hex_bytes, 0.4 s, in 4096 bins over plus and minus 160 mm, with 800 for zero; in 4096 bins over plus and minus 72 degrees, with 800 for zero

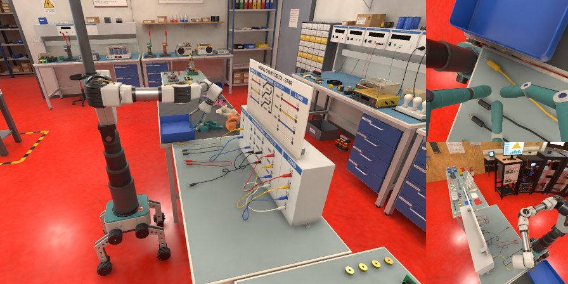R -144 690 1476, -53 85 -3, 85 53 5, 13, tips 0 -15 198, 10 6 197, -10 6 196. Base. Camera 1619, -1 48 88, 100 1 0

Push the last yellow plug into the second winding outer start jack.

82C748B1786281D834D7A8007AB82A88885283878384D838800800800
